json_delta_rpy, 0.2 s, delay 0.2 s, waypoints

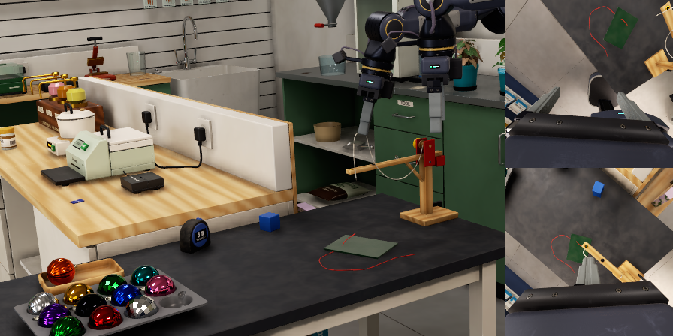R 600 66 247, 23 12 -97, 0 -99 -12, 0. L 429 272 303, 0 0 -100, 0 -100 0, 110. Camera 342 1729 575, 29 -93 -23, -96 -28 -7

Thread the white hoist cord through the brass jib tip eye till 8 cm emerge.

{"right": {"position": {"x": -2.5, "y": 3.7, "z": 5.3}, "rotation": {"roll": 0.0, "pitch": -0.1, "yaw": 0.3}}, "left": {"position": {"x": 0.0, "y": -0.4, "z": 0.0}, "rotation": {"roll": 0.0, "pitch": -0.1, "yaw": 0.0}}}
